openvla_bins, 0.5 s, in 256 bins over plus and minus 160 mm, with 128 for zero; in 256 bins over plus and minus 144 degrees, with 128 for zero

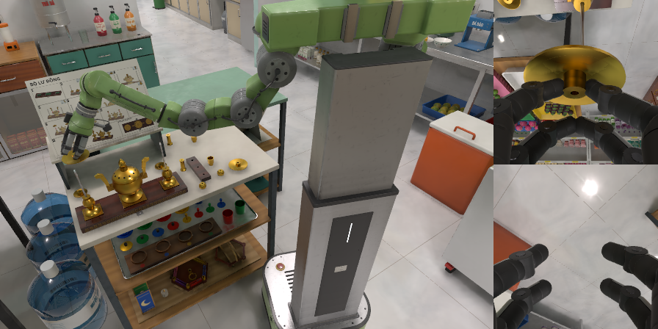R 685 -303 1499, 8 62 78, -97 -12 20, 45, tips 18 -31 147, 18 31 147, -18 30 147, -18 -31 147. L -579 -39 1073, -49 81 32, 42 54 -72, 14, tips 19 13 146, 18 -16 146, -18 -5 143, -18 5 143. Base. Camera 901, -3 -79 -61

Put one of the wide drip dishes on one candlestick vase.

128 128 128 128 128 128 93 128 128 128 128 128 128 128 128 128 128 128 128 122 148 130 128 127 127 1 128 128 128 128 128 128 128 128 128 128 128 128 128 128 128
